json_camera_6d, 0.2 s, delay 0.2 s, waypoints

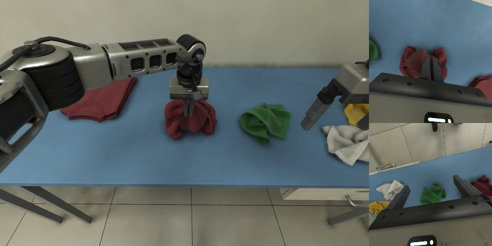R 315 1 346, 0 67 74, -100 0 0, 110. L 14 -37 562, 0 67 74, -100 -1 1, 5. Base. Head 0 48. Camera 1358, 0 -67 -74
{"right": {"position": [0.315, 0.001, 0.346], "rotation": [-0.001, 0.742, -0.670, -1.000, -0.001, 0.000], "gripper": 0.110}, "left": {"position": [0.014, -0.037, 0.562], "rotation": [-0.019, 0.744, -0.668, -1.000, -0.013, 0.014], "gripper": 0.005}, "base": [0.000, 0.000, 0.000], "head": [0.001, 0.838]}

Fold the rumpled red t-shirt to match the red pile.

{"right": {"position": [0.315, 0.000, 0.345], "rotation": [-0.001, 0.743, -0.669, -1.000, -0.001, 0.001], "gripper": 0.110}, "left": {"position": [0.012, -0.048, 0.550], "rotation": [-0.016, 0.743, -0.669, -1.000, -0.014, 0.009], "gripper": 0.003}, "base": [0.000, 0.000, -0.001], "head": [0.001, 0.836]}
